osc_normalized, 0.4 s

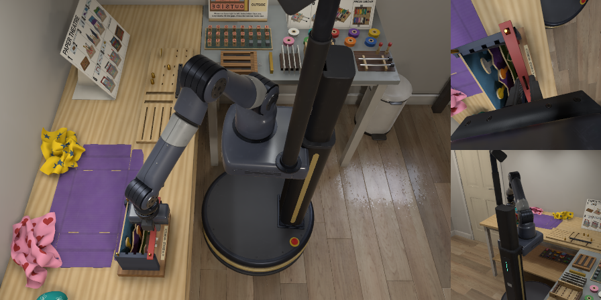R 359 420 162, 1 0 -100, -100 -5 -1, 17. Base. Camera 104 876 1293, 4 -56 -83, -100 -7 0

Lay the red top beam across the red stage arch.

[0.005, -0.001, -0.014, 0.000, 0.000, 0.000, 1.00, 0.000, 0.000, 0.000]
